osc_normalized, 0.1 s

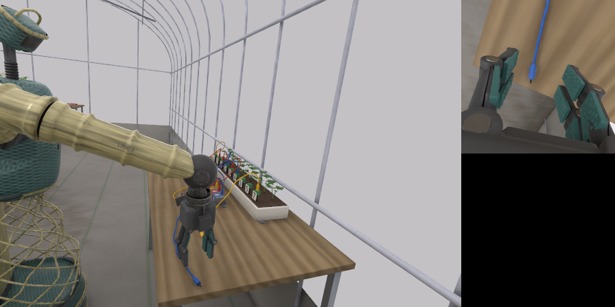R 661 -810 84, 3 4 -100, 99 13 4, 59. Base. Camera 486 -1358 498, 40 89 -23, 92 -39 10

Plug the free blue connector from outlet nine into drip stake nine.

[-0.003, -0.001, -0.012, -0.002, 0.006, 0.008, -0.06, 0.000, 0.000, 0.000]
